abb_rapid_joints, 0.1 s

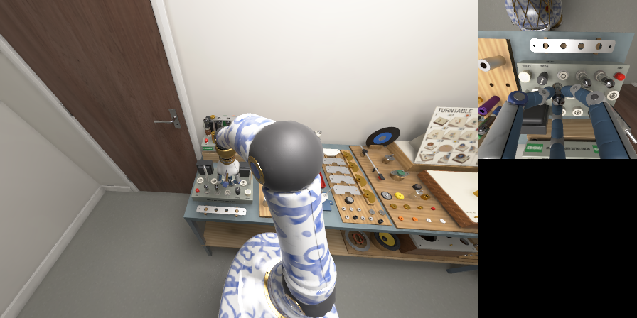R joints -47 20 -18 111 7 50 -35, 414 218 1022, 0 -1 -100, 50 87 -1, 13, tips 0 -13 145, 13 8 146, -13 8 145. Torso joints 590. Base. Head 3 48. Camera 19 156 1613, 67 4 -74, 5 -100 0
MoveAbsJ [-47.1,20.4,-18.0,110.9,7.2,50.2,-34.7], vmax, fine, tool0;
g_MoveTo 13.2;
Set_thumb [0.0,-13.1,145.4];
Set_index [13.1,7.9,146.0];
Set_middle [-13.3,7.6,145.4];
Set_torso [590.3];
Set_base [0.0,0.0,0.0];
Set_head [3.1,48.0];

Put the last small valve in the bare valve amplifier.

MoveAbsJ [-46.7,24.5,-16.4,110.9,9.1,45.8,-35.0], vmax, fine, tool0;
g_MoveTo 21.5;
Set_thumb [0.0,12.0,128.9];
Set_index [-19.2,-11.3,117.7];
Set_middle [18.8,-10.7,118.8];
